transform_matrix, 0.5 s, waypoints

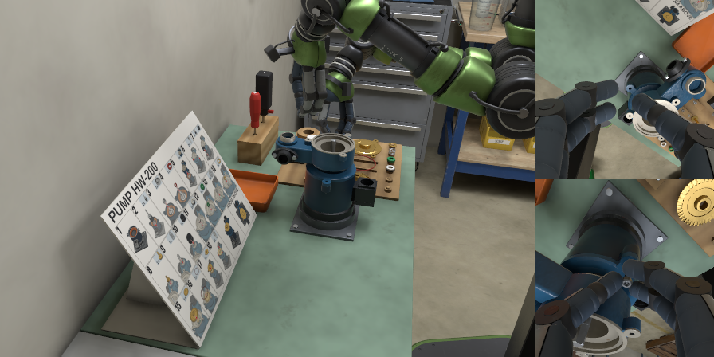R 482 -239 172, 1 27 -96, -89 -43 -14, 2, tips 0 -11 146, 12 7 146, -12 11 147. L 592 -60 333, 0 0 -100, 27 -96 0, 13, tips 0 15 145, 12 -14 147, -12 -15 146. Base. Camera 755 869 740, -9 -85 -52, -100 9 2
right matrix: 0.455 -0.891 0.013 0.482 -0.858 -0.434 0.274 -0.239 -0.239 -0.136 -0.962 0.172; gripper: 0.002; thumb: 0.000 -0.011 0.146; index: 0.012 0.007 0.146; middle: -0.012 0.011 0.147
left matrix: 0.962 0.274 0.002 0.592 0.274 -0.962 -0.003 -0.060 0.001 0.004 -1.000 0.333; gripper: 0.013; thumb: 0.000 0.015 0.145; index: 0.012 -0.014 0.147; middle: -0.012 -0.015 0.146
base: 0.000 0.000 0.000

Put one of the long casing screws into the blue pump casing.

right matrix: 0.456 -0.889 0.022 0.483 -0.860 -0.435 0.268 -0.240 -0.229 -0.141 -0.963 0.171; gripper: 0.000; thumb: 0.000 -0.008 0.145; middle: -0.012 0.007 0.146
left matrix: 0.962 0.273 0.002 0.592 0.273 -0.962 -0.004 -0.060 0.001 0.004 -1.000 0.333; gripper: 0.014; thumb: 0.000 0.016 0.146; index: 0.012 -0.015 0.147
